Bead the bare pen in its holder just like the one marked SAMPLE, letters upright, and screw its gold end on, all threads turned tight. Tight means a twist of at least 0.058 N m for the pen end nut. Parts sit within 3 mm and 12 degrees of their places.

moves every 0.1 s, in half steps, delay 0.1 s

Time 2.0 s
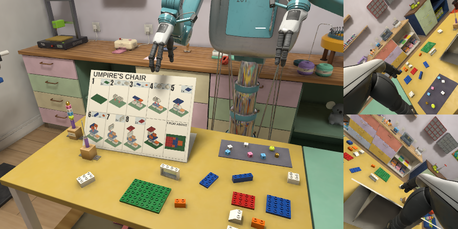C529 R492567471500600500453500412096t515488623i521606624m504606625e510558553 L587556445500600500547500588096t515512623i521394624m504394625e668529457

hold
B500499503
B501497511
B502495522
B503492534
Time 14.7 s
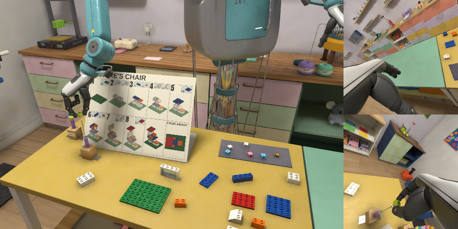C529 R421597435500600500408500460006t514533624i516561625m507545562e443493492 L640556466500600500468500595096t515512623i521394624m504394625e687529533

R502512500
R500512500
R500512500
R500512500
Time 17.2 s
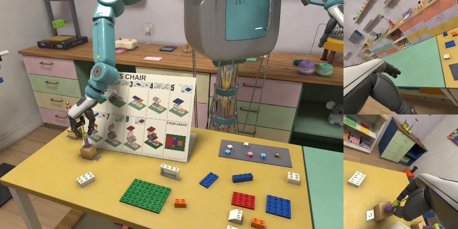C529 R421617435500600500409500460008t515531624i515563625m507545562e446515495 L640556466500600500468500595096t515512623i521394624m504394625e687530533

hold
Rt500498500m500500501
Rt500498500i500501500m500499505
Ri500501500m500497506
Ri500501500m500499505
R500488500t500499500m500498505
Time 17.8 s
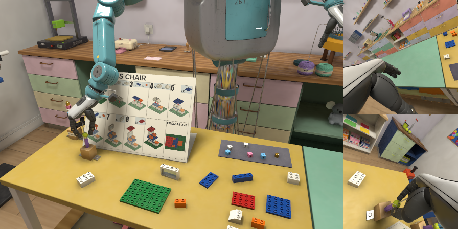C529 R421617435500600500409500460011t515529624i515565625m507543567e446515495 L640556466500600500468500595096t515512623i521394624m504394625e687530533

R500468500
R500444500m500499504
R500428500
R502426500
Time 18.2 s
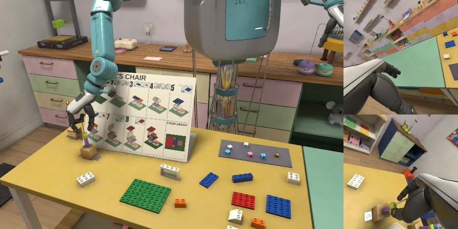C529 R421609435500600500409500460011t515528624i515566625m507542572e443504494 L640556466500600500468500595096t515512623i521394624m504394625e687530533

R506438500m500501501
R518458497m500501501
R538478494
R563496492500498500500m499501501
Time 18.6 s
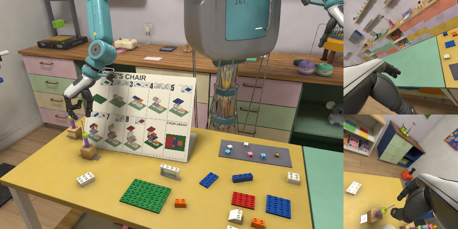C529 R423597435500600500408500460012t515528624i515566625m507543573e443494492 L640556466500600500468500595096t515512623i521394624m504394625e687530533

R583508489
R597512488500498500500m500501501
R607514489
R611512489500496498500
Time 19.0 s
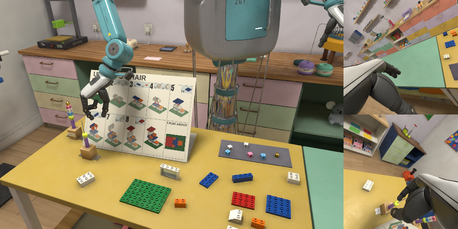C529 R441599433499600500409499459012t515528624i516566625m506543574e444503493 L640556466500600500468500595096t515512623i521394624m504394625e687530533

R611508489
R611506491500496500500
R613504491
R613504491500496500500
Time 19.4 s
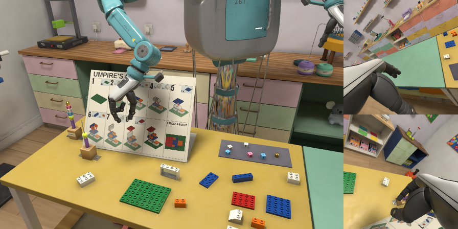C529 R464600431500600500410500456012t515528624i516566625m507544574e449519492 L640556466500600500468500595096t515512623i521394624m504394625e687530533

R613504491
R613504493500496500500e556568473
R611502493
R611504493500496500500
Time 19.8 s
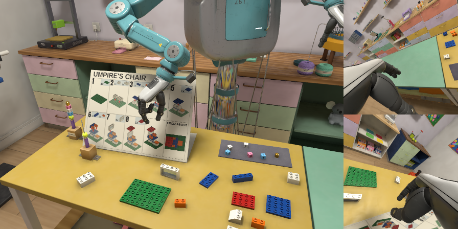C529 R488601429500600500411500454012t515528624i516566625m507544574e460534487 L640555466500600500468500595096t515512623i521394624m504394625e687529533

R611508493
R611514495
R610522499500496500500
R608534505e583540479
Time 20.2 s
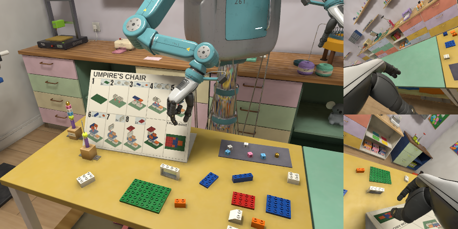C529 R511603428500600500412500453012t515528624i516566625m507544574e477545481 L640556466500600500468500595096t515512623i521394624m504394625e687529533

R602544508500496500500e585534485
R596554510e585532493
R589562514500498498500
R581568517
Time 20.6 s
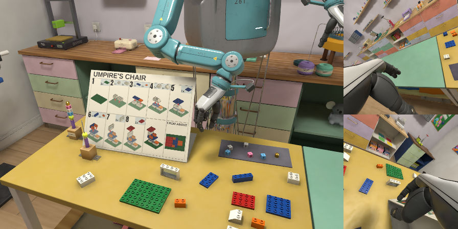C529 R532613429499600500413500451012t515528624i516566625m507544574e495552479 L640556466500600500468500595096t515512623i521394624m504394625e687529533

R569570520500496500500
R553564519
R537550514
R523532509498500498500
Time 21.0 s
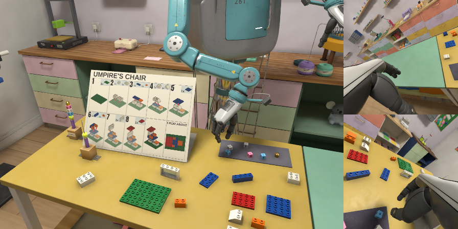C529 R545626433499600501414500449012t515528624i516566625m507544574e509556482 L640556466500600500468500595096t515512623i521394624m504394625e687529533

R510516505
R502504502
hold
hold
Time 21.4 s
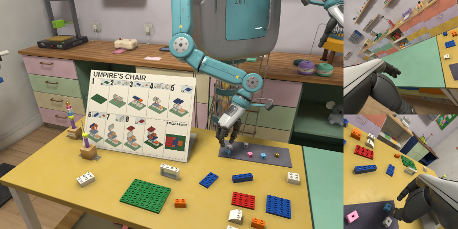C529 R547629434500600500414500449012t515528624i516566625m507544574e510557482 L640556466500600500468500595096t515512623i521394624m504394625e687529533

R502520498
R502540494
R504544494
R504534496
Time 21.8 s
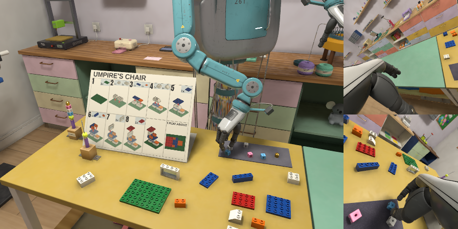C529 R548635433500600500414500449012t515528624i516566625m507544574e514557483 L640556466500600500468500595096t515512623i521394624m504394625e687529533

R502520498
hold
hold
hold
Rt500504500i500495500
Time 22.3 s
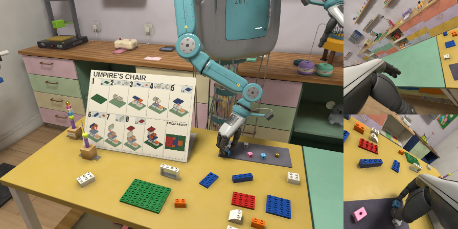C529 R548638433500600500414500449012t515528624i516566625m507544574e516557483 L640556466500600500468500595096t515512623i521394624m504394625e687529533

hold
Rt500504500i500495500
Rt500504500i500495500
Ri500495500
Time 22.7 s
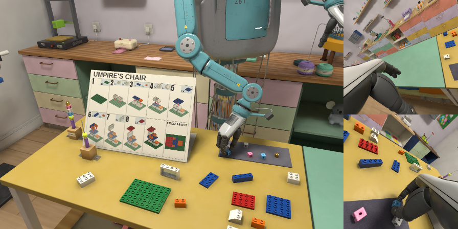C529 R548638433500600500414500449006t515532624i515561626m507544574e516557483 L640556466500600500468500595096t515512623i521394624m504394625e687529533

Rt500499500i500499500
Rt501503499i501495498m500500499
Rt501508498i502492497m500500497
Rt501511497i502490497
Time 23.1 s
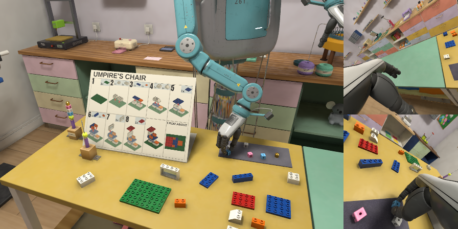C529 R548638433500600500414500449005t515532624i516558625m507544573e516557483 L640556466500600500468500595096t515512623i521394624m504394625e687529533

R500500500i501492497m500500497
R498488500t501511497i501490497m500500497
R498468500m500500497e477494491
R486446497500496500500m500500497
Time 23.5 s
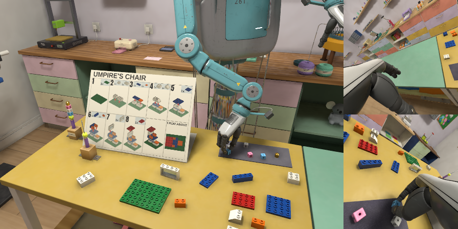C529 R548635433500600500414500449003t516533624i516558625m507544569e514557482 L640556466500600500468500595096t515512623i521394624m504394625e687529533

R470430492500494500500m500500497
R453422487502490500500
R439418484502488500500m500500497
R429416484500486500500
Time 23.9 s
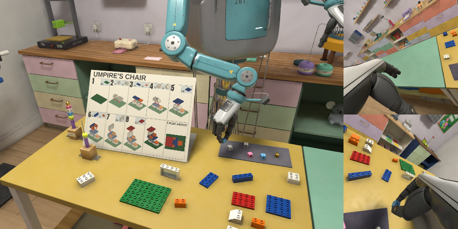C529 R539619430500600500418500443003t516533624i516558625m507544566e498554480 L640556466500600500468500595096t515512623i521394624m504394625e687529533

R423418483500486500500m500500497e404460490
R417426487500486502500e402452494
R407438488502484502500e402446502
R400452494502484500500e399440514
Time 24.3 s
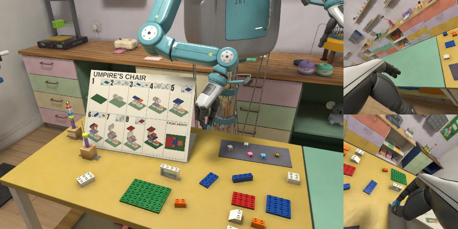C529 R522604428500600500424500435003t516533624i516558626m507544564e478544480 L640556466500600500468500595096t515512623i521394624m504394625e687529533

R394462497500484500500
R392472501500484500500
R390482503500482500500
R389490505500482500500
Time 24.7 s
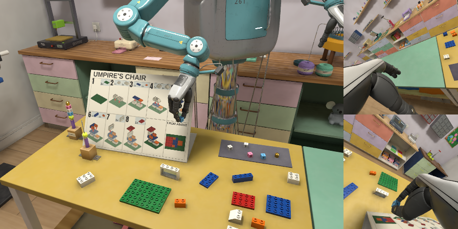C529 R499598428500600500433500426003t516533624i516558626m507544564e457529486 L640556466500600500468500595096t515512623i521394624m504394625e687529533

R387496507500482500500
R387498509502484500500
R387498509500484500500
R387498509500484500500
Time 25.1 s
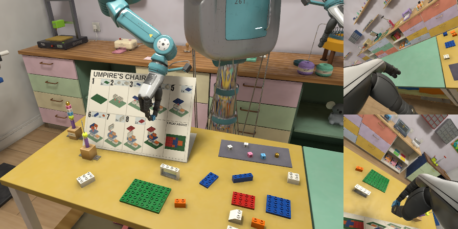C529 R476597429500600500442500418003t516533624i516558626m507544564e445509491 L640556466500600500468500595096t515512623i521394624m504394625e687529533

R387498509500482500500
R389496509500484500500
R389496511500484500500
R389496511500486500500
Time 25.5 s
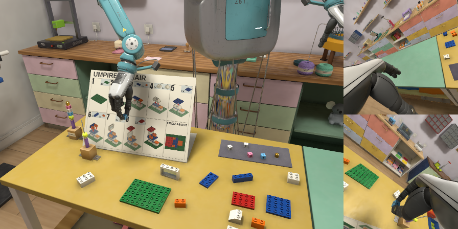C529 R453597431500600500453500412003t516533624i516558626m507544564e443491493 L640556466500600500468500595096t515512623i521394624m504394625e687529533

R387494511500486500500
R393494511500486500500
R401494512500488500500
R415494511500490500500
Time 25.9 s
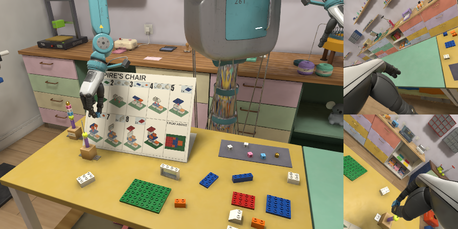C529 R430595434500600500462500408003t516533624i516558626m507544564e442486494 L640556466500600500468500595096t515512623i521394624m504394625e687529533

R433494508500494500500
R458498505500496500500
R482500503
hold
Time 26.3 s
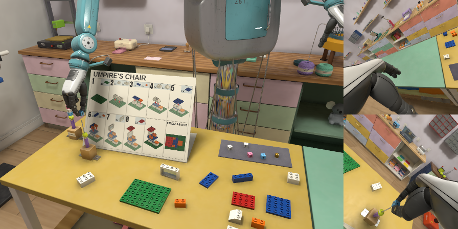C529 R420595435500600500465500406003t516533624i516558626m507544564e441488497 L640556466500600500468500595096t515512623i521394624m504394625e687529533

hold
hold
R500502498500502500500
R500506498500506500500
R500512498500508500500
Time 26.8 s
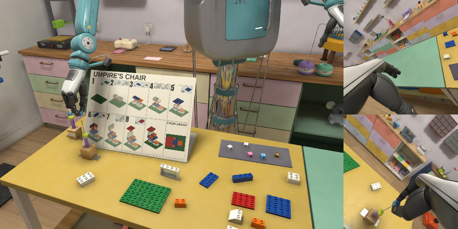C529 R420595435500600500464500407003t516533624i516558626m507544564e442488496 L640556466500600500468500595096t515512623i521394624m504394625e687529533

R500514500500508500500
R498512500500506500500
R500512502
R500512500
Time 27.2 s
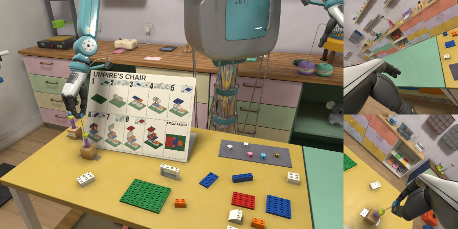C529 R420597434500600500459500409003t516533624i516558626m507544564e442490495 L640556466500600500468500595096t515512623i521394624m504394625e687529533

R500512500
R500512500
R500512500
R500512500
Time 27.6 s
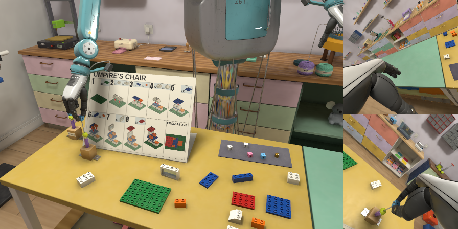C529 R420600435500600500459500409003t516533624i516558626m507544564e442493495 L640556466500600500468500595096t515512623i521394624m504394625e687529533

hold
hold
R500500500
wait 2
R500512500
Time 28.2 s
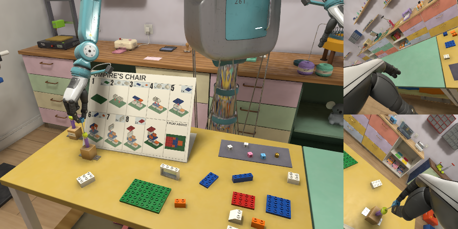C529 R420601435500600500459500409003t516533624i516558626m507544564e442494495 L640556466500600500468500595096t515512623i521394624m504394625e687529533

R500524500
R500534500t500510497m500501499
R500536500
R502534500
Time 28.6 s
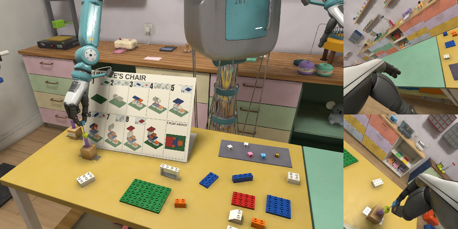C529 R420606435500600500459500409004t515533624i516558626m507545563e443499494 L640556466500600500468500595096t515512623i521394624m504394625e687529533

R500530500
R500522500
R500514500
R500508500
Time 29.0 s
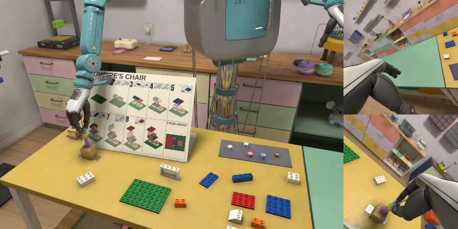C529 R420612435500600500459500409004t515533624i516558626m507545563e444504493 L640556466500600500468500595096t515512623i521394624m504394625e687529533

hold
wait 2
Rt500505499i501495499
Rt500499500i500499500
R500500500i500501500
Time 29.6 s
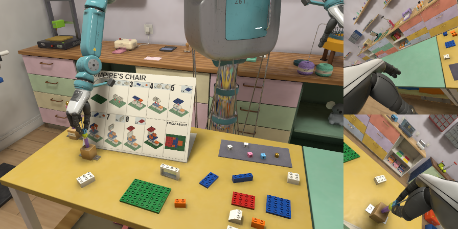C529 R420612435500600500459500409005t515533624i516559626m507545563e444505493 L640556466500600500468500595096t515512623i521394624m504394625e687529533

Rt500498500i500501500
Rt500498500i500502500
Rt500498500i499503500
Rt500495500i499507500m500498503
Rt500497500m500499503
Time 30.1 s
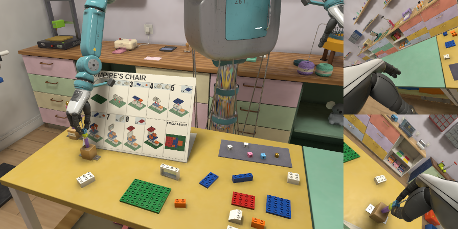C529 R420612435500600500459500409009t515530624i515562626m507545563e444505493 L640556466500600500468500595096t515512623i521394624m504394625e687529533

Rm500499507
Rm500500504
Rm500498505
Rm499499504
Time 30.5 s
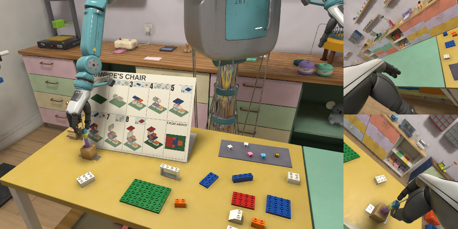C529 R420612435500600500459500409014t515527624i515567626m507544569e444505493 L640556466500600500468500595096t515512623i521394624m504394625e687529533

hold
hold
R500488500m500501502
R500468500i500499499
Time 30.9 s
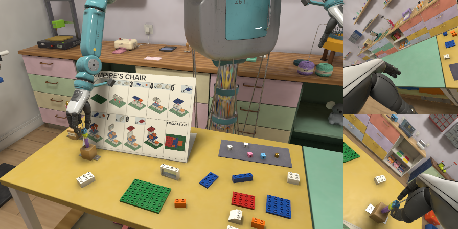C529 R420612435500600500459500409013t515527624i515568626m506542572e443504494 L640556466500600500468500595096t515512623i521394624m504394625e687529533

R500448500
R500436500m500501501
R506440498
R518456497500502500500
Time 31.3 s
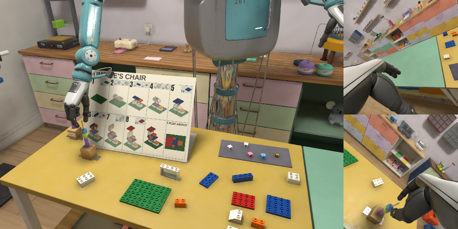C529 R420601434500600500459500409013t515527624i515567625m506543574e442492495 L640556466500600500468500595096t515512623i521394624m504394625e687529533

R538476494500506500500
R561490492500508500500
R583502489500510498500
R599508486500514498500
